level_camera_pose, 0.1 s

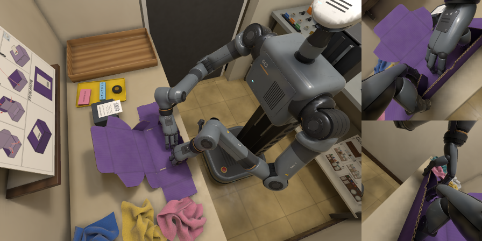R -22 841 381, -10 99 -6, 30 -3 -95, 96, tips 17 -13 122, 29 106 123, 6 107 125, -18 107 121. L 40 814 270, 11 99 2, 97 -11 21, 43, tips 17 -21 123, 26 -78 125, 6 -82 124, -16 -83 121. Base. Camera 857, 3 87 49, 100 -4 0
R494710345490599494530497405096t500500500i500500500m500500500r500500500 L510703318511599502597489521043t500500500i500500500m500500500r500500500 B500500500

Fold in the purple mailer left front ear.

R495713345491599495529498404096t503502501i500499501m500502500 L509704318510599502597490522049t499508500m500503501r501504500
